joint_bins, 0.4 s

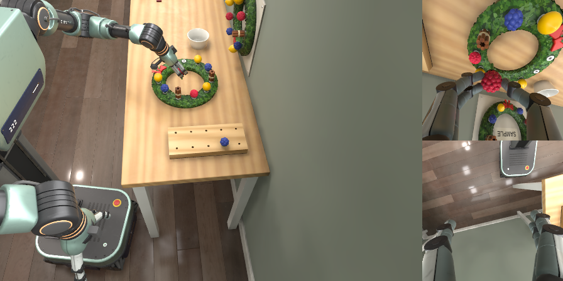R joints -14 144 126 -50 49 118, 397 -331 342, 0 0 -100, 0 100 0, 126, tips 0 -75 146, 12 74 147, -12 74 147. L joints -4 53 117 30 -86 -35, 480 467 175, 39 28 -88, -58 81 0, 28, tips 0 22 145, 12 -22 146, -12 -23 146. Torso joints 798. Base. Camera 641 -489 1048, 0 57 -82, 99 8 6

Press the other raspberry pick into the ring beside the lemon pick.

128 128 128 128 128 128 255 128 128 128 128 128 128 128 128 128 133 150 85 138 141 162 27 128 128 128 128 128 128 128 128 128 128 128 128 128
